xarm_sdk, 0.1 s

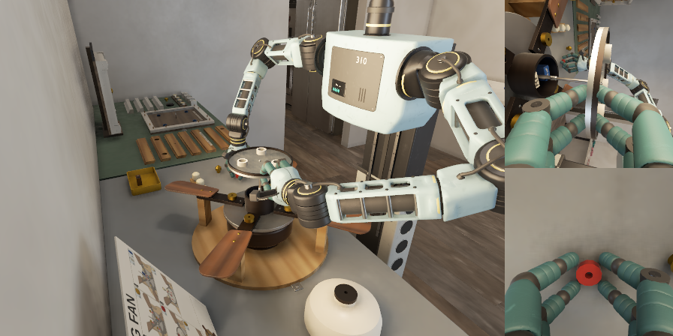R 290 -398 5, 0 0 -100, 49 -87 0, 20, tips 19 -18 131, 19 19 131, -19 18 131, -19 -18 131. L 397 61 245, -13 -97 -22, 0 -22 98, 0, tips 19 10 129, 19 -6 130, -19 -7 129, -19 9 129. Base. Camera 744 684 631, -38 -80 -46, -90 43 -1
right.set_servo_cartesian([290.2, -397.7, 5.0, -179.9, -0.1, 29.3])
right.set_gripper_position(155)
right.move_thumb(18.8, -18.0, 130.9)
right.move_index(18.6, 18.6, 130.8)
right.move_middle(-18.6, 18.0, 131.3)
right.move_ring(-18.6, -18.0, 131.4)
left.set_servo_cartesian([397.3, 61.4, 245.3, 102.5, 1.4, -7.1])
left.set_gripper_position(0)
left.move_thumb(18.7, 9.9, 129.1)
left.move_index(18.6, -5.7, 129.8)
left.move_middle(-18.6, -7.0, 128.7)
left.move_ring(-18.6, 8.8, 129.4)
base.move(0.0, 0.0, 0.0)

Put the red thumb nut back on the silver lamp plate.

right.set_servo_cartesian([290.2, -397.7, 5.1, -179.9, -0.1, 29.3])
right.set_gripper_position(91)
right.move_thumb(18.8, -13.0, 130.9)
right.move_index(18.6, 14.6, 131.5)
right.move_middle(-18.6, 12.0, 131.3)
right.move_ring(-18.6, -12.1, 131.4)
left.set_servo_cartesian([397.4, 60.9, 232.9, 102.2, 1.4, -7.1])
left.move_thumb(18.6, -15.6, 113.7)
left.move_index(18.6, 29.5, 103.6)
left.move_middle(-18.6, 27.0, 101.8)
left.move_ring(-18.6, -30.9, 93.7)
base.move(0.1, -0.2, 0.0)
